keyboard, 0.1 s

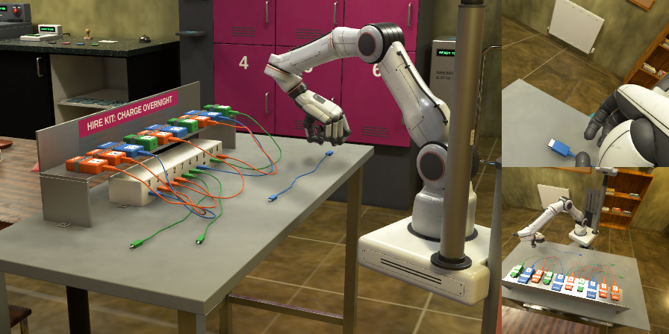R 240 544 2127, 8 98 16, 92 -1 -40, 10, tips 24 44 154, 25 90 157, 9 61 105, -14 57 94, -30 56 84. Base. Camera 1401, 0 28 96, 100 0 0

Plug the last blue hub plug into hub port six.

> d2 f3 w6 x1
